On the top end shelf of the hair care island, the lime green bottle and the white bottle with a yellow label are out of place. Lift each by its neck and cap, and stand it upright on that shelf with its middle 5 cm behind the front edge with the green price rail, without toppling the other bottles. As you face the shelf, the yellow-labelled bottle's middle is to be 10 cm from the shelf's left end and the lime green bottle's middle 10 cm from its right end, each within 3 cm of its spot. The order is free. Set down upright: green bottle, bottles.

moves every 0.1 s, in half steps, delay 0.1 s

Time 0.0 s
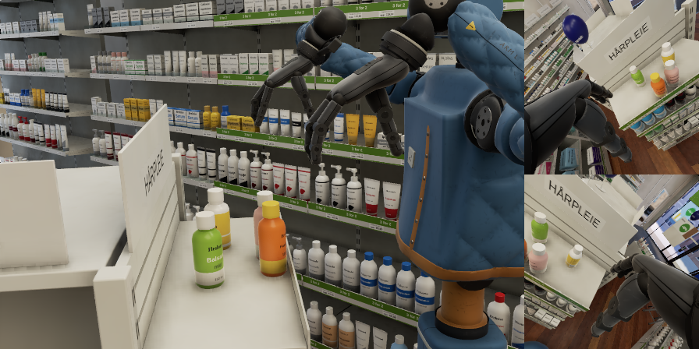C515 R510547547500600500400500497096t517487622i529606624m506607625r482607621e534514626 L531543442500600500600500503096t517513622i529394623m506393625r482393621e608545417

R504498503 L504496503
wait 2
Re500500500 Le494506501
hold
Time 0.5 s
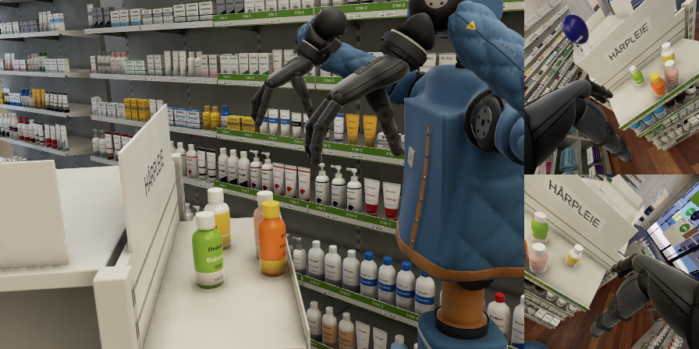C515 R510547547500600500400500497096t517487622i529606624m506607625r482607621e534513626 L531543442500600500600500503096t517513622i529394623m506393625r482393621e607546417

Re500500500 Le492508500
Le486510499
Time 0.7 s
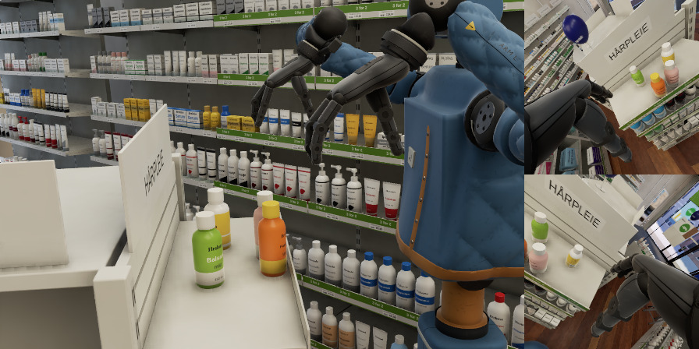C515 R510547547500600500400500497096t517487622i529606624m506607625r482607621e534513626 L531543442500600500600500503096t517513622i529394623m506393625r482393621e606547417

Le482516501
Le479516502
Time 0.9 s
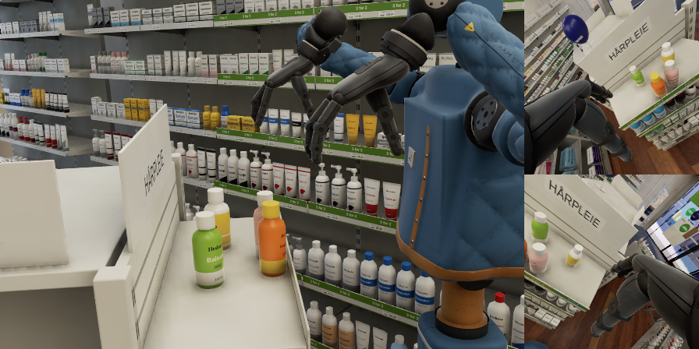C515 R510547547500600500400500497096t517487622i529606624m506607625r482607621e534513626 L531543442500600500600500503096t517513622i529394623m506393625r482393621e604549417

Le475522503
L504498503e466530506
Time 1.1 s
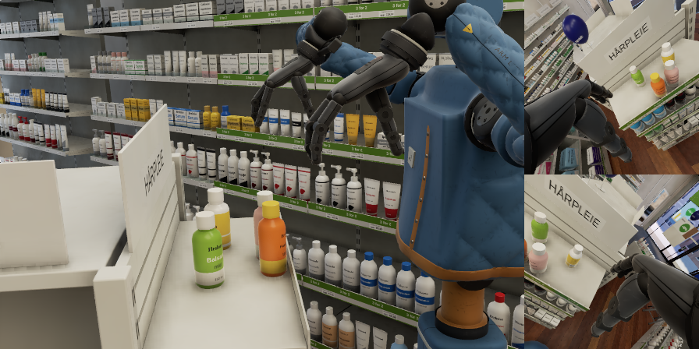C515 R510547547500600500400500497096t517487622i529606624m506607625r482607621e534513626 L531543442500600500600500503096t517513622i529394623m506393625r482393621e601551418

Le455534510
Le451534513
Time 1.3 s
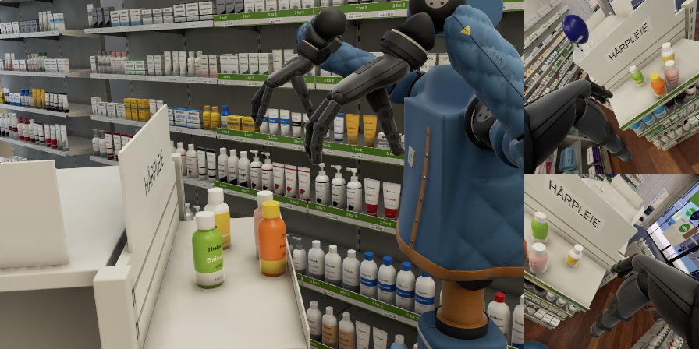C515 R510547547500600500400500497096t517487622i529606624m506607625r482607621e534513626 L531543442500600500600500503096t517513622i529394623m506393625r482393621e596555419

hold
hold
